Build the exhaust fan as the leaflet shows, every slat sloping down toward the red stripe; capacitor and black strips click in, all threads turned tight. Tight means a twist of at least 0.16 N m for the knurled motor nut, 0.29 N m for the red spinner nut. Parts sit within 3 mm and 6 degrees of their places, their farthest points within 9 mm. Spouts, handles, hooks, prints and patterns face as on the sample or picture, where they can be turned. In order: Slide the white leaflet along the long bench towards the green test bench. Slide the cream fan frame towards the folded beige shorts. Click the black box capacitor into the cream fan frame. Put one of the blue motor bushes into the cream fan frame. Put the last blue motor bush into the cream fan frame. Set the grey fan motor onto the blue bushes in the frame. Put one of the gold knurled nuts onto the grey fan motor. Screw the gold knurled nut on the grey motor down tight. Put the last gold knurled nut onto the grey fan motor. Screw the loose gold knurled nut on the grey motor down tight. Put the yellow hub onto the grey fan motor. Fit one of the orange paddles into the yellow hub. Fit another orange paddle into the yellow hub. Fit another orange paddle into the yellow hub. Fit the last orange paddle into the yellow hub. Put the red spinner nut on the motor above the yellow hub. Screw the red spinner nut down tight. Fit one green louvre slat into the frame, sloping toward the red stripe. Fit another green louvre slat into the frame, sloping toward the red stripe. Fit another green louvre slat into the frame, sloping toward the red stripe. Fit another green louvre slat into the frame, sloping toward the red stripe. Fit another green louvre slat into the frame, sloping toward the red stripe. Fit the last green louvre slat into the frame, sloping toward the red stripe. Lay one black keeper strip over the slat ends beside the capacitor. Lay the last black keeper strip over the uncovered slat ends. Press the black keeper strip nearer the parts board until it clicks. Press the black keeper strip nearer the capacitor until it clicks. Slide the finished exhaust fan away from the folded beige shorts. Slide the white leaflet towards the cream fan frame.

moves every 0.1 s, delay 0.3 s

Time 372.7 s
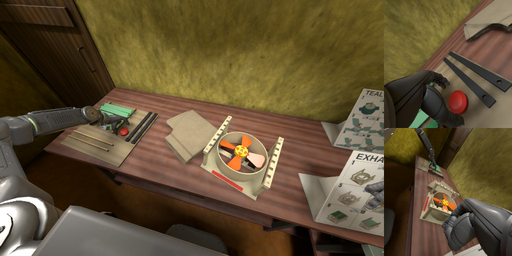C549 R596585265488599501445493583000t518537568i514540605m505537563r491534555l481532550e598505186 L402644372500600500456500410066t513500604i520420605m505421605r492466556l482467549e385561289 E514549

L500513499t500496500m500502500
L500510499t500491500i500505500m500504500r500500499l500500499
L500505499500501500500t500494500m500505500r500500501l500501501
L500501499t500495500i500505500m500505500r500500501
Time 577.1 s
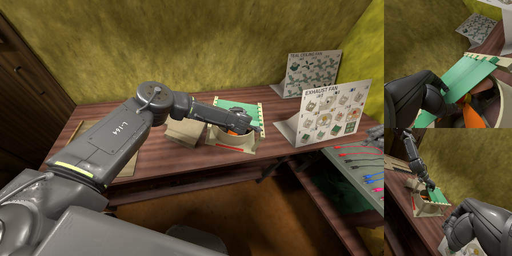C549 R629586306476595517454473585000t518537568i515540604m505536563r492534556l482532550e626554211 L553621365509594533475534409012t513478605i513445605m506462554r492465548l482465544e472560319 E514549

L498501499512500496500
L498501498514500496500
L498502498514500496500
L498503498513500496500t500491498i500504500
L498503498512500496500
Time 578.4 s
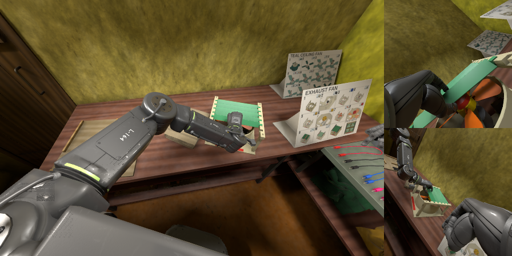C549 R629586306476595517454473585000t518537568i515540604m505536563r492534556l482532550e626554211 L553623365517577561480564425010t512477604i513446605m506462554r492465548l482465544e473568318 E514549

Lt500505500i500494500m500500501r500500501l500500501
L499499499t500504500m500501504r500500503l500501503
Lm500501506r500501503
Lt501500500m500501506r500502503l501502504
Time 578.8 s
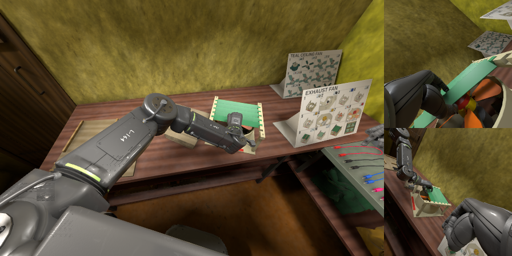C549 R629586306476595517454473585000t518537568i515540604m505536563r492534556l482532550e626554211 L553623365518576563480565427015t512480605i513443605m506462554r492465548l482465544e473568318 E514549

Lr500502503
L498496497499500500500t500499500m500500502
L497490493498500500500r500500502l500500501
L494482490496500501500m500500501l500500501
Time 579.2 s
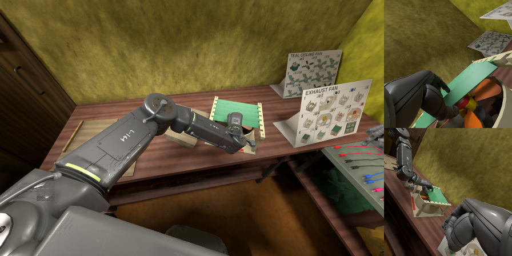C549 R629586306476595517454473585000t518537568i515540604m505536563r492534556l482532550e626554210 L553623365518576563480565427020t512484604i513438605m506464560r492466551l482467547e473568318 E514549

L491476488495502501500
L486469489494504502500r500499501
Re500501502 L479464490494506502500e468468511
Re500502502 L469461489493508503500e457463510
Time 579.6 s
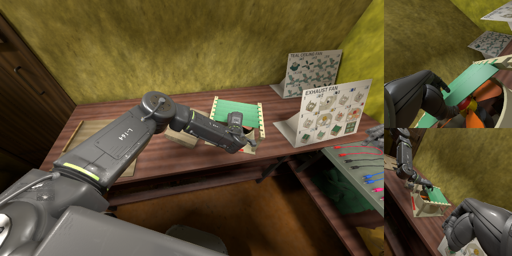C549 R628586306476595517454473585000t518537568i515540604m505536563r492534556l482532550e626554210 L552621363518577561480564426019t513483604i513438605m506464562r492467554l482467549e472566319 E514549

L459463485492510503500e446461508
L449468479490512504500e435464504
L441475473490513504500e428466498
L436479469489514505500e424469491
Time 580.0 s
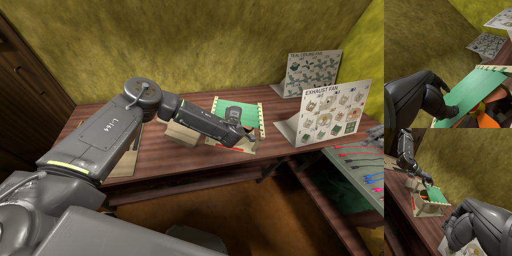C549 R628586306476595517454473585000t518537568i515540604m505536563r492534556l482532550e626554210 L548612360519581556476559423019t513483604i513438605m506464562r492466555l482467550e462557322 E514549

L434482467490514506500e422472484
L433483467490514506500e421474476
L433484466490514507500e422476468
L433485466490514507500e422480460
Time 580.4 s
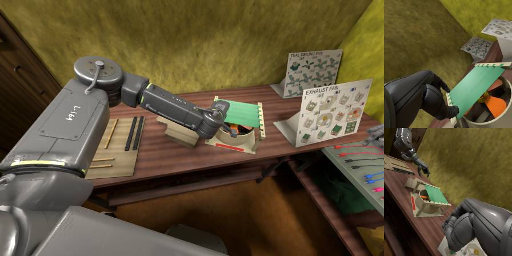C549 R629585306476595517454473585000t518537568i515540604m505536563r492534556l482532550e626554210 L529601352522587543461549422019t513483604i513438605m506464562r492466555l482467550e440545322 E514549

L433485465490514507500
L435485466490514507500e425499446
L437485467491514507500e428513441
L443487469492513507500e437522442
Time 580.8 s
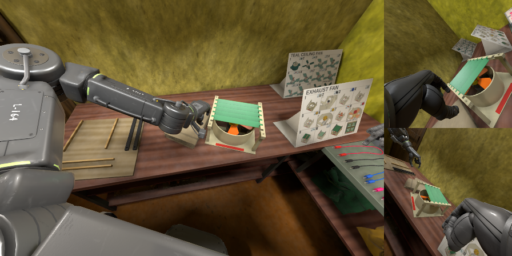C549 R629585306476595517454473585000t518537568i515540604m505536563r492534556l482532550e626554211 L508595342521593531446537425019t513483604i513438605m506464562r492466555l482467550e415537313 E514549

L450489473493511506500e451527447
L461491479494509505500
L472493485495507504500
L482495491
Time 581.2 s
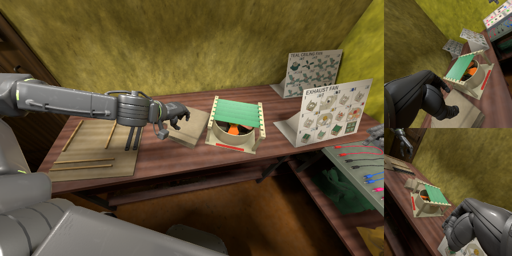C549 R629585306476595517454473585000t518537568i515540604m505536563r492534556l482532550e627554211 L488591331517597519432525431019t513483604i513438605m506464562r492466555l482467550e391539296 E514549

hold
L495499498
hold
hold
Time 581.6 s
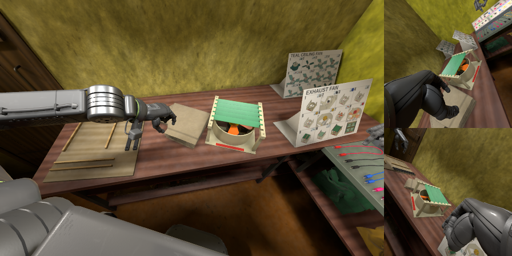C549 R629585306476595517454473585000t518537568i515540604m505536563r492534556l482532550e627554211 L478589326514598512426519435019t513483604i513438605m506464562r492466555l482467550e382545284 E514549

hold
hold
hold
B495496506
B487489516
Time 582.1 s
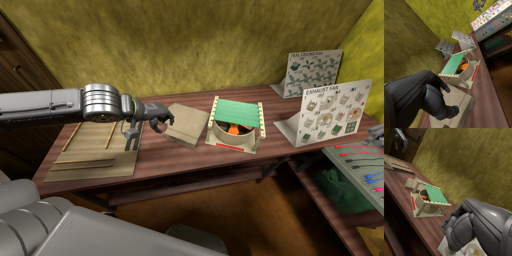C549 R629585306476595517454473585000t518537568i515540604m505536563r492534556l482532550e627554211 L476588325513598511425517436019t513483604i513438605m506464562r492466555l482467550e381546283 E514549

B478480527
B470472537
B462466546
B457460553
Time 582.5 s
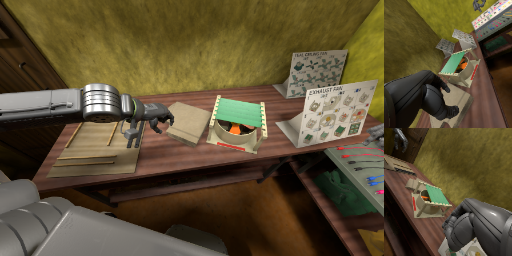C549 R629585305476596517454474585000t518537568i515540604m505536563r492534556l482532550e627554209 L476589324513599511425517436019t513483604i513438605m506464562r492466555l482467550e381546283 E514549

B453456558
B452454560
B452455561
B453456559
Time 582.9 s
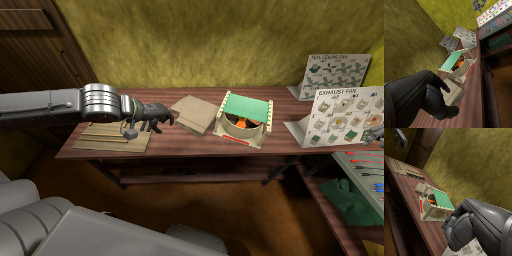C549 R629585305476596517454473585000t518537568i515540604m505536563r492534556l482532550e625554211 L476588325514598511425518436019t513483604i513438605m506464562r492466555l482467550e381546288 E514549

B456459555
B461463549
B467470541
B475477531
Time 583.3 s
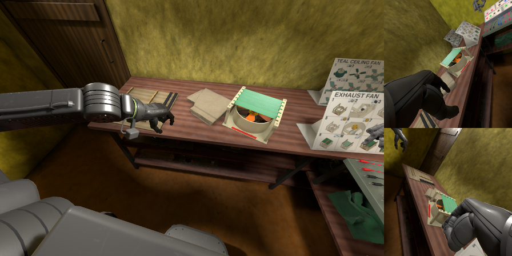C549 R629585306476595517454473585000t518537568i515540604m505536563r492534556l482532550e625554212 L476588325513598511425518436019t513483604i513438605m506464562r492466555l482467550e381546288 E514549

B484486520
B492494510
B493498507
B485497514
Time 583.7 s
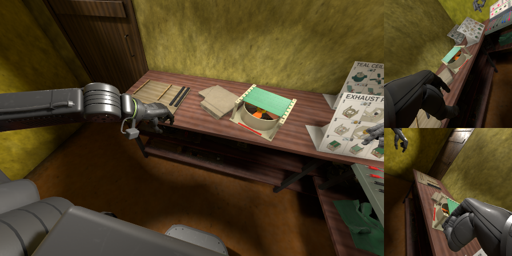C548 R629585306476595518454473585000t518537568i515540604m505536563r492534556l482532550e626554213 L476588326513598512425518436019t513483604i513438605m506464562r492466555l482467550e380546286 E514549

B473493526
B461490538
B451487547
B443485555
